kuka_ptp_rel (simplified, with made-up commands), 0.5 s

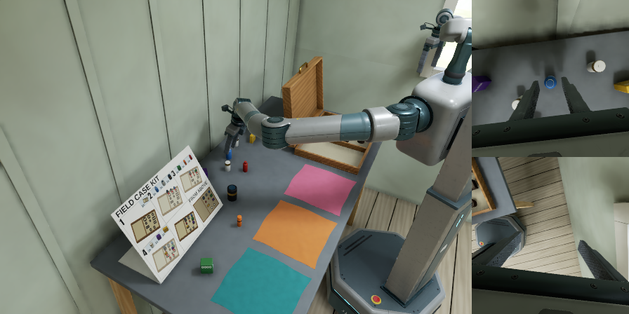R joints 149 89 -125 112 -79 111 -155, 404 -564 312, 0 0 -100, 0 -100 0, 128. L joints 81 59 -93 81 75 -69 51, 697 528 63, 24 11 -97, 43 -90 0, 50. Torso joints 705. Base. Camera -423 1299 1045, 64 -47 -61, -59 -81 0

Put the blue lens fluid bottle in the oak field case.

L: PTP_REL {A1 -1.13, A2 -0.46, A3 0.04, A4 -0.85, A5 -0.36, A6 1.07, A7 -0.09}
